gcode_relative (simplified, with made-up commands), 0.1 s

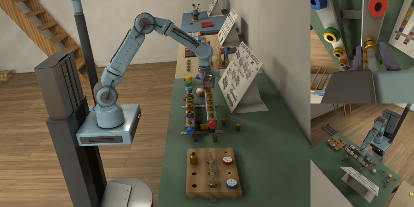R 573 104 957, -1 1 -100, 97 26 -1, 36. Base. Camera 538 -1336 1591, -15 89 -44, 99 11 -11

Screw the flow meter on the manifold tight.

G91 G1 X0.5 Y-0.4 Z-0.3 A0.2 B0.0 C0.3 S0.4
